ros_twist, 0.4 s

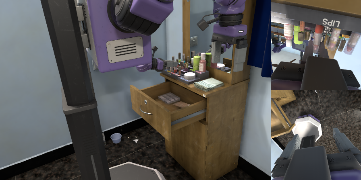R 365 -214 919, 0 0 -100, 0 -100 0, 94. L 478 357 742, 98 -2 -17, 2 100 0, 18. Base. Camera -116 -764 1159, 26 87 -41, 94 -33 -9

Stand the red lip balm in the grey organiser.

right_twist: {linear: {x: 0.000, y: 0.000, z: 0.000}, angular: {x: 0.00, y: 0.00, z: 0.00}}
right_gripper: {position: 0.094}
left_twist: {linear: {x: 0.000, y: -0.001, z: -0.026}, angular: {x: 0.00, y: 0.00, z: 0.00}}
left_gripper: {position: 0.000}
cmd_vel: {linear: {x: 0.000, y: 0.000}, angular: {z: 0.000}}
